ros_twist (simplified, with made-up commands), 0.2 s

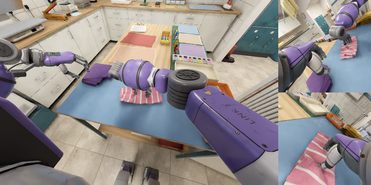R 466 77 26, 0 -2 -100, 23 -97 2, 53, tips 15 13 124, 21 80 125, 4 81 125, -13 81 122. L 404 364 192, 23 -21 -95, -71 64 -31, 40, tips 15 -19 124, 21 -74 125, 4 -74 125, -13 -75 122. Base. Camera 121 16 500, 58 13 -80, 21 -98 0

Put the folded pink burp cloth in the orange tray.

right_twist: {linear: {x: 0.002, y: -0.004, z: -0.036}, angular: {x: 0.00, y: 0.00, z: 0.00}}
right_gripper: {position: 0.053}
right_thumb: {thumb_x: 0.000, thumb_y: 0.000, thumb_z: 0.000}
right_index: {index_x: 0.000, index_y: 0.000, index_z: 0.000}
right_middle: {middle_x: 0.000, middle_y: 0.000, middle_z: 0.000}
right_ring: {ring_x: 0.000, ring_y: 0.000, ring_z: 0.000}
left_twist: {linear: {x: 0.000, y: 0.000, z: 0.000}, angular: {x: 0.00, y: 0.00, z: 0.00}}
left_gripper: {position: 0.040}
left_thumb: {thumb_x: 0.000, thumb_y: 0.000, thumb_z: 0.000}
left_index: {index_x: 0.000, index_y: 0.000, index_z: 0.000}
left_middle: {middle_x: 0.000, middle_y: 0.000, middle_z: 0.000}
left_ring: {ring_x: 0.000, ring_y: 0.000, ring_z: 0.000}
cmd_vel: {linear: {x: 0.000, y: 0.000}, angular: {z: 0.00}}
